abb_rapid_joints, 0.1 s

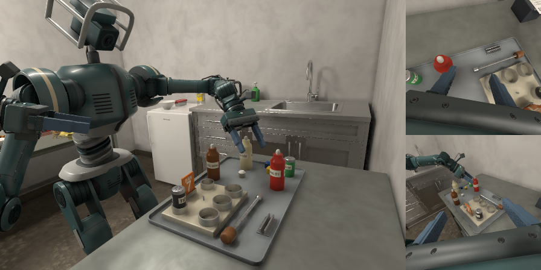R joints 11 31 41 134 -78 97 -24, 350 -266 290, 54 79 -29, 84 -54 7, 110. L joints 84 43 -86 101 -117 54 33, 584 108 154, 57 -34 -74, -53 -85 -2, 66. Torso joints 415. Base. Camera 832 -538 390, -53 80 -27, 84 54 -6
T_ROB_R: MoveAbsJ [11.4,30.7,41.1,133.7,-78.1,96.7,-24.1], vmax, fine, tool0;
T_ROB_R: g_MoveTo 110.0;
T_ROB_L: MoveAbsJ [84.1,42.5,-86.0,101.1,-116.6,54.5,32.8], vmax, fine, tool0;
T_ROB_L: g_MoveTo 66.2;
Set_torso [414.6];
Set_base [0.0,0.0,0.0];

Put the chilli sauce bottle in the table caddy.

T_ROB_L: MoveAbsJ [83.3,43.8,-85.3,100.2,-122.2,56.4,41.4], vmax, fine, tool0;
Set_base [-0.1,0.0,0.0];
